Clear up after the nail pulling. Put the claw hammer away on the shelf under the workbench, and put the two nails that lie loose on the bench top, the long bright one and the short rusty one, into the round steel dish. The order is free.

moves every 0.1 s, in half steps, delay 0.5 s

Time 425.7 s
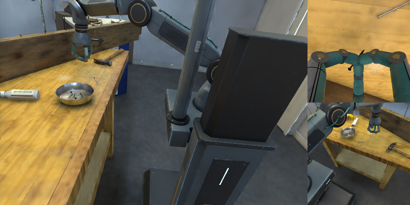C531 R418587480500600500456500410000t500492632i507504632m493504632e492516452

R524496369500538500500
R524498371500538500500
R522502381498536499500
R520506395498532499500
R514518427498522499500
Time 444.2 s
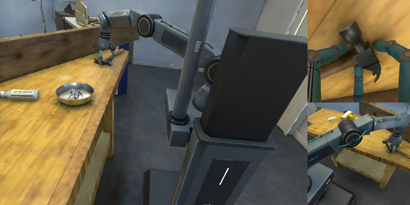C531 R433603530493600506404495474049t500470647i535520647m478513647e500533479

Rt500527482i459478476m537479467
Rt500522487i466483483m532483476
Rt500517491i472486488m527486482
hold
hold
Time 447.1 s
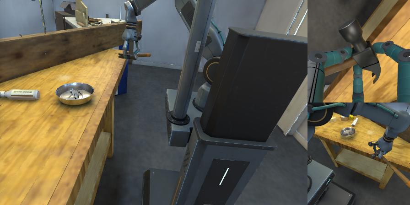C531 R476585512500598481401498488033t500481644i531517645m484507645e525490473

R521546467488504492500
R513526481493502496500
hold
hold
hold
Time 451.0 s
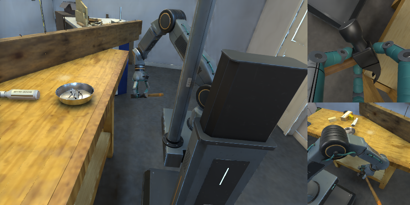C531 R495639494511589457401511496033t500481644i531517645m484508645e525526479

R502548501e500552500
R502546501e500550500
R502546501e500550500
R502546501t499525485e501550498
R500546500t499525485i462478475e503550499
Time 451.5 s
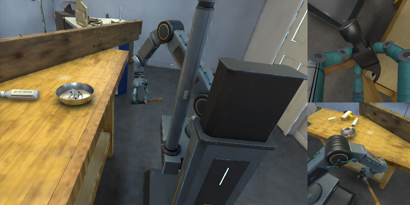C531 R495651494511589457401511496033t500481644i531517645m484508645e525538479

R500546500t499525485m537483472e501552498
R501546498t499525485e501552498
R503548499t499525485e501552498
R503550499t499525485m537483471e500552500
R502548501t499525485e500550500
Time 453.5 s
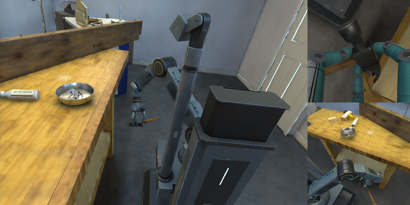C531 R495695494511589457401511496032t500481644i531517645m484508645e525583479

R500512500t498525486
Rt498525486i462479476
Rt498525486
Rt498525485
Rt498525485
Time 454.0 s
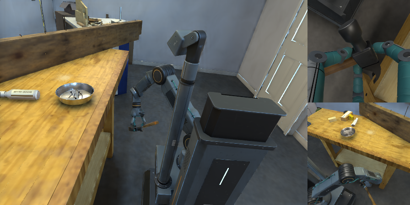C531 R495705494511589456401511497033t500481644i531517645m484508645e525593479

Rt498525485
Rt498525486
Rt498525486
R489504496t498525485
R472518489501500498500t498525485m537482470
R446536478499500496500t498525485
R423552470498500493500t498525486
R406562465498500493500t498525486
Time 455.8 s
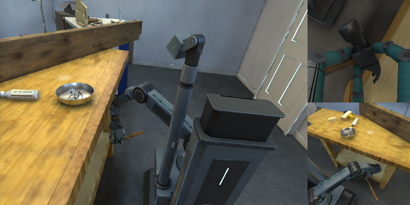C531 R461728482519587455402519496033t500480644i531517645m484507645e502622475

R385486420528496511500t498525485
R390482419532492517500t498525485
R394480421537488523500t498525485m538483470
R399482429537486527500t498525485
R409488436535484528500t498525485
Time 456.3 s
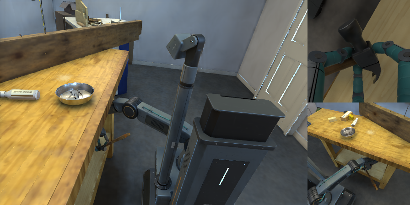C531 R435734470519592465402520497033t500480644i531517645m484507645e488641463

R424504450533482528500t498525485
R439526461529482526500t498525485
R460546474521486520500t498525485
R479560487t498525485
R492560497t498525485
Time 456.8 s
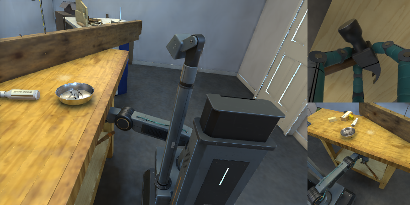C531 R412732455508599490401507493033t500480644i531517645m484507645e481647445

R497554501t498525485
R500536500t498525485
R502518501t498525485
Rt498525485
Rt498525485
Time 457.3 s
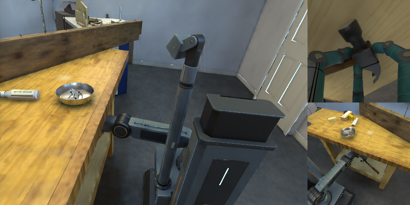C531 R401741448495600506401496484033t500480644i531517645m484507645e478650434

Rt498525485
Rt498525485
Rt498525485
Rt498525485i463480476
Rt498525485
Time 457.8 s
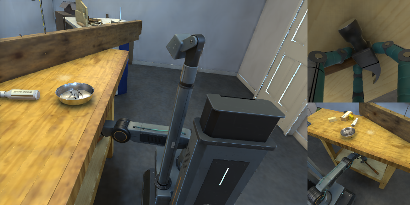C531 R401748448494600506402495483033t500480644i531517645m484507645e478658434

Rt498524485
R501492503t498524486
Rt498525486
Rt498525486
Rt498525486
Rt498525486
R503496499t498525486
R503500499t498525486
R503504499t498525486i463480477
R502506501t498525486
R500508500t498525486
R500508500t498525485m537483471
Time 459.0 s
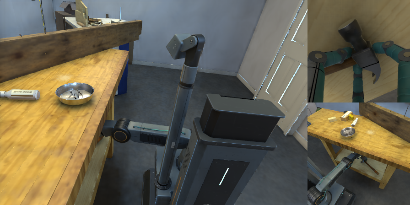C531 R401748449494600506402495483033t500480645i531517644m484507645e478658434

R503510499t498525485
R502508501t498525485m538483470
R502508501t498525486
R502512501t498524486
R502494501t498524486m537483472
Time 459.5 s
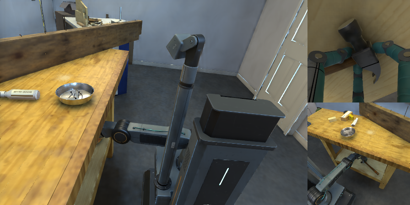C531 R401750449494600506402495483033t500480645i531516644m484507645e478661434

Rt498524486
Rt498524486m536484472
Rt498524486m537483471
Rt498524486
Rt498524486
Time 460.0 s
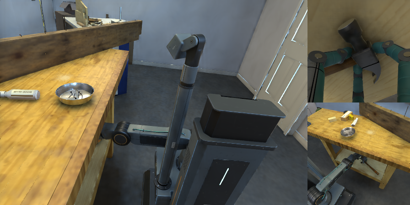C531 R401752449494600506402495483032t500480644i531516644m484507645e479664434

R502498501t499513494i479489491m521490488
Rt500501500i499500500m501500500
Rt500498500i501501500m498501500
Rt500496500i503502500m497502500
Rt500487501i508505501m486509500
Rt500478501i514509501m479514500
Ri511507501
Ri507505501m491507500
Rt500495500i503503501m498502500
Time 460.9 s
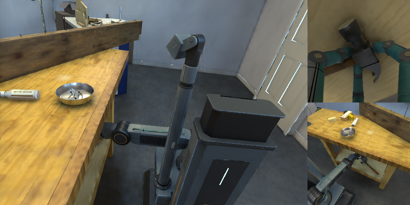C531 R401751449494600506402495483036t500479645i533517645m482508646e478663434

Rt500500501i496498501
Rt500502501i495498501
hold
Ri495498500
Ri496498500
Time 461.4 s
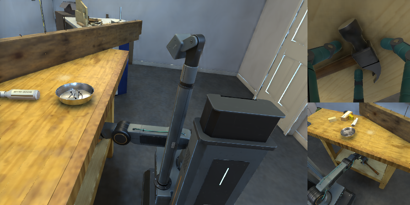C531 R401751449494600506402495483075t500457646i544525646m463521646e478663434

Ri496498500
Rt500507499i493496499m508495499
Rt500513497i486492497m515491497
Rt500514497i484491496m516490496
R500488500t500505499i490494498m507496498
R500466500499498502500t500490502i506504502m489507503
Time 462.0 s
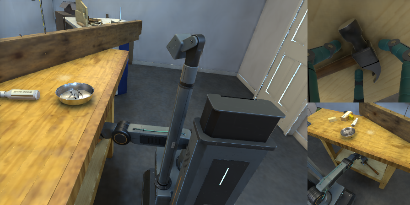C531 R401751449494600506402495483072t500457647i540523647m463521646e478663434

R502436501i510506502m485509503
R502410501i511507502
R511406506495504496500i504502500m495503500
R529418516487510487500
R546442528479514480500
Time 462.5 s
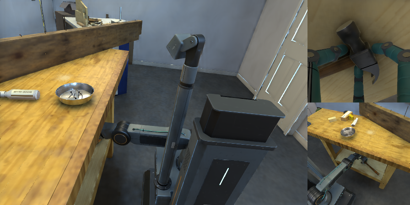C531 R401752448494600506402495483043t500470644i528516645m477513643e478663434

R557468538474516477500i499499500
R565486545470516475500
R575500552470516477500
R582504557469514479500
R584508559472510482500
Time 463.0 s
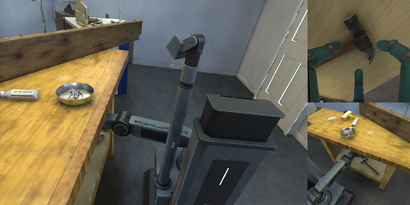C531 R403736449496600503401496485069t500459647i537522647m463521646e479647436

R575508552475506486500
R560506541482504490500
R539502528487502494500
R521500513
R509500505
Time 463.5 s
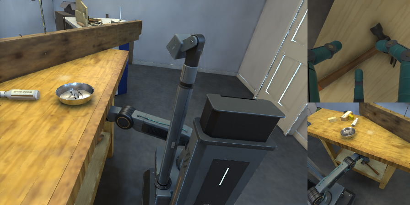C531 R417732458511598483401510495068t500458647i536521647m463521646e482646448

hold
hold
hold
hold
hold
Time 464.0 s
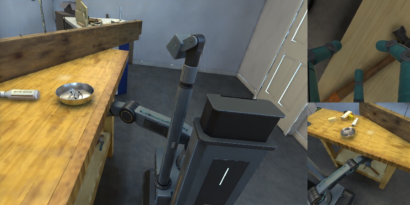C531 R429734466517594469401517497068t500458647i536521647m463521646e485644458

hold
hold
hold
hold
hold
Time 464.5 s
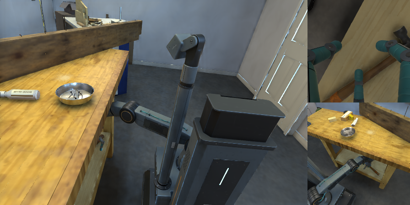C531 R429734466517594469402517497068t500458647i536521647m463521646e485645458

hold
hold
hold
hold
hold
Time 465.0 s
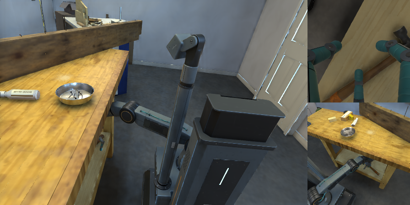C531 R429734466517594469402517497068t500458647i536521647m463521646e485645458

done
